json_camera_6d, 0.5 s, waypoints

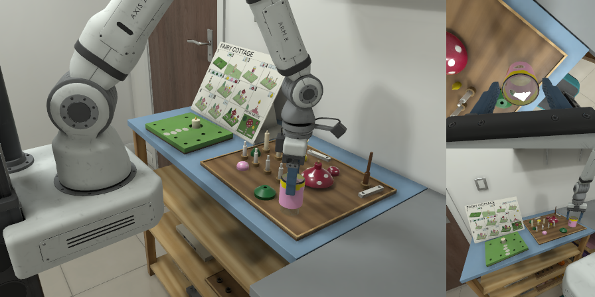R 163 76 879, -1 90 44, -27 42 -87, 70. Base. Camera 1342, 1 -90 -44
{"arm": {"position": [0.163, 0.076, 0.879], "rotation": [0.963, 0.123, -0.240, -0.270, 0.418, -0.867], "gripper": 0.070}, "base": [0.000, 0.000, 0.000]}

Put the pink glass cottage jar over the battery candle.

{"arm": {"position": [0.163, 0.093, 0.887], "rotation": [0.963, 0.121, -0.241, -0.270, 0.419, -0.867], "gripper": 0.070}, "base": [0.000, 0.000, 0.000]}
